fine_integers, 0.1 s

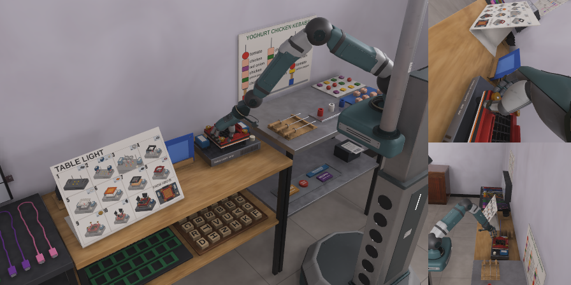R 495 474 119, 30 -9 -95, 35 94 2, 29, tips 27 24 125, 24 65 126, 6 70 125. Base. Camera -704 1293 1033, 71 -46 -54, -56 -83 -3
49527,47436,11898,5093,27775,-467,2899,2706,2376,12498,2397,6538,12592,643,7013,12517,0,0,0

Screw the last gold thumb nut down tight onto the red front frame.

49965,47482,11959,5936,28064,-347,1368,1506,3076,12398,2374,6477,12565,654,7003,12528,1,0,-1
